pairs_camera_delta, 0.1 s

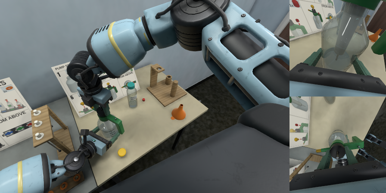R -175 56 513, 0 67 74, 89 34 -30, 43. L -176 169 631, 42 -37 83, 90 32 -31, 91. Base. Head -24 47. Camera 1384, 0 -68 -74

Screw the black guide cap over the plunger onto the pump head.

R: position x=+0 y=+0 z=+3 rotation rx=+0.5 ry=+17.6 rz=+19.2 grip=-10 | L: position x=+0 y=+0 z=+0 rotation rx=+0.2 ry=+0.1 rz=+0.1 grip=-7 | head pan=+0.1 tilt=+0.0
